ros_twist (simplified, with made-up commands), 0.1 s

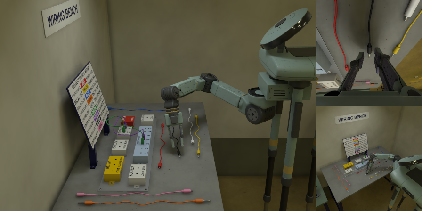R 641 119 55, -13 34 -93, -99 -12 10, 28. Base. Camera 641 1672 877, 5 -93 -37, -100 -4 -3

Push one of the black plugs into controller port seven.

twist: {linear: {x: -0.009, y: -0.004, z: -0.100}, angular: {x: 0.00, y: 0.00, z: 0.00}}
gripper: {position: 0.028}
cmd_vel: {linear: {x: 0.000, y: 0.000}, angular: {z: 0.00}}
